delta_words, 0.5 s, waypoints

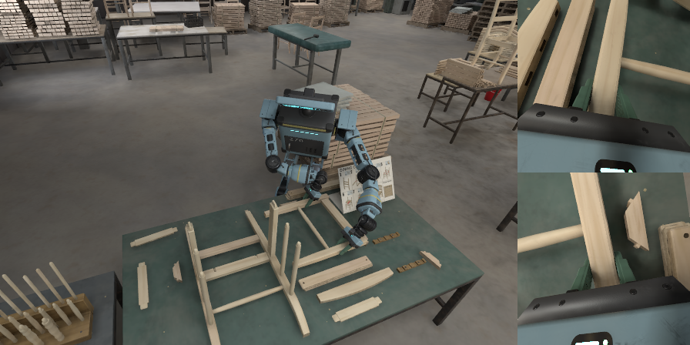R 311 1261 1325, -41 90 -16, -37 0 93, 38. L 450 1261 971, -63 74 -25, -37 0 93, 38. Base. Camera 1917, 1 61 79, 100 -1 0

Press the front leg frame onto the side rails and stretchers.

R left 125 up 150 near 33 tipnear 1 ccw 21 close 10 L left 8 up 150 away 41 tipnear 1 ccw 21 close 10 B500500500
